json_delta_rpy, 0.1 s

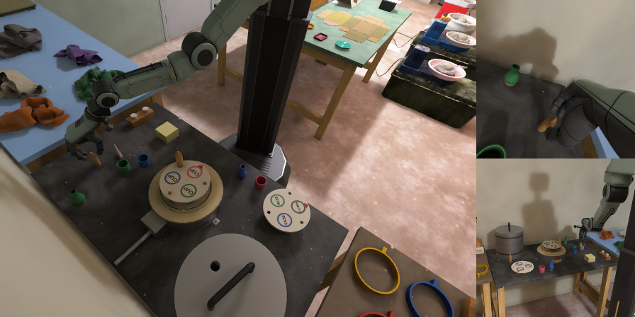R 643 -500 72, -1 0 -100, 64 -77 0, 33, tips 20 31 149, 31 83 150, 8 83 150, -13 49 79. Base. Camera 1050 161 816, -61 -14 -78, -32 95 8

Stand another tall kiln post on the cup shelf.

{"arm": {"position": {"x": -0.4, "y": 0.0, "z": -3.4}, "grip": 0.27, "index": {"index_x": 0.0, "index_y": -1.3, "index_z": 0.0}, "middle": {"middle_x": 0.0, "middle_y": -1.3, "middle_z": 0.3}}}
